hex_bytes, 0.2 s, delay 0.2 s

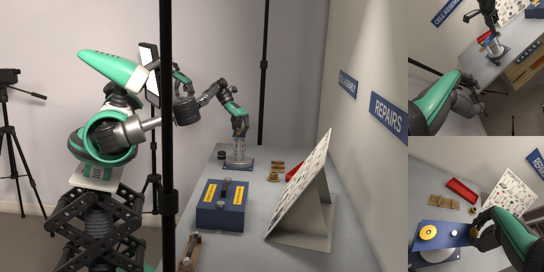R 163 457 1664, 1 100 0, 79 -1 -61, 20, tips 14 28 125, 24 63 126, 6 63 125, -10 43 56, -22 42 51. L -101 368 1987, -1 100 -1, -94 -1 33, 34, tips 15 -23 124, 24 -71 125, 6 -71 125, -10 -40 66, -22 -39 60. Base. Camera 629, 0 28 96, 100 -1 0

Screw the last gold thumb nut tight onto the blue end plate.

7F87FB7FF800805590B668027D77FC7FC83A7FC80082B800800800800800800800800800800800800800A74800800800800800800800800800800800800800800800800800800
